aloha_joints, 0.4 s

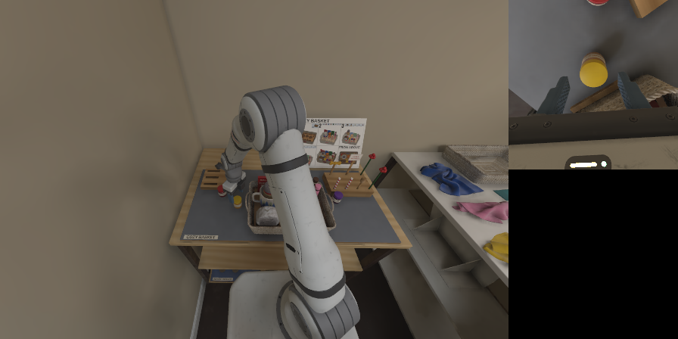R joints -26 32 113 0 35 -31, 497 216 96, 0 0 -100, 84 -54 0, 65. Torso joints 553. Base. Camera 5 147 748, 71 -2 -70, -3 -100 0
[-0.461, 0.563, 1.969, -0.007, 0.612, -0.534, 0.59, 0.553, 0.000, 0.000, 0.000]

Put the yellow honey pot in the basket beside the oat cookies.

[-0.460, 0.621, 1.978, -0.007, 0.545, -0.535, 0.59, 0.553, 0.000, 0.000, 0.000]
